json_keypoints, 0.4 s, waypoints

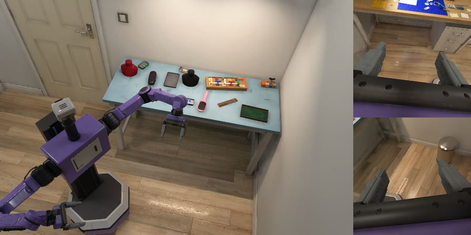R 411 -257 1106, 42 76 -49, 87 -49 -1, 94. L 491 327 1185, 40 -80 -45, -91 -41 -6, 94. Base. Camera 1030 -374 2455, -37 51 -78, 78 63 4
{"right": {"points": [359.7, -348.3, 1165.4, 361.2, -229.1, 1106.7, 460.3, -285.5, 1105.4]}, "left": {"points": [443.8, 423.7, 1238.5, 439.6, 303.7, 1181.7, 543.1, 350.9, 1188.5]}, "base": [0.0, 0.0, 0.000]}

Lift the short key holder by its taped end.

{"right": {"points": [360.1, -347.7, 1165.5, 361.6, -228.5, 1106.7, 460.6, -284.9, 1105.4]}, "left": {"points": [444.0, 425.0, 1238.4, 439.6, 304.9, 1181.7, 543.2, 352.1, 1188.3]}, "base": [82.9, 8.5, 0.213]}
